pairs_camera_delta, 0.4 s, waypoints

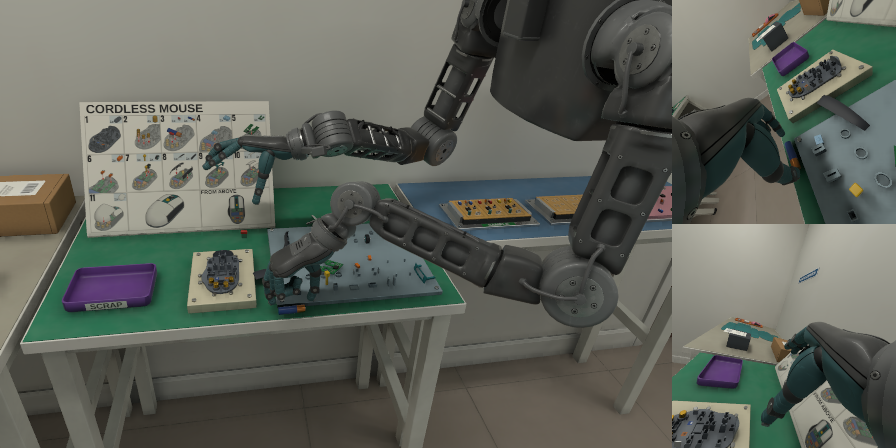R -207 -85 970, -60 78 18, -80 -58 -13, 96, tips 15 -12 123, 21 106 124, 4 106 125, -13 107 122. L -81 133 883, -5 86 50, 97 -7 22, 37, tips 15 -11 124, 16 -82 125, 7 -43 74, -10 -40 66. Base. Camera 587, 5 -86 -50

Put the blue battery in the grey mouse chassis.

R: position x=+0 y=+0 z=+0 thumb thumb_x=+0 thumb_y=+0 thumb_z=+0 index index_x=+0 index_y=+0 index_z=+0 ring ring_x=+0 ring_y=+0 ring_z=+0 | L: position x=+0 y=+16 z=+7 rotation rx=+0.1 ry=-1.3 rz=-0.8 grip=-1 thumb thumb_x=+0 thumb_y=+0 thumb_z=+0 index index_x=+0 index_y=+0 index_z=+0 ring ring_x=+0 ring_y=+0 ring_z=+0
